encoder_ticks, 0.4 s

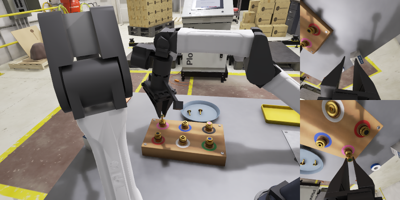R joints 48 53 34 80 95 44, 381 76 86, 20 10 -97, -6 99 9, 16. L joints 6 13 85 77 89 0, 369 267 139, 9 -3 -100, 9 100 -2, 28. Camera -110 317 467, 80 -33 -50, -42 -90 -8
2589,2653,2438,2963,3125,2548,16,2111,2200,3012,2920,3060,2051,28

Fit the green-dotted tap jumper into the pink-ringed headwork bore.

2588,2592,2578,2865,3125,2552,15,2111,2200,3012,2921,3060,2051,28
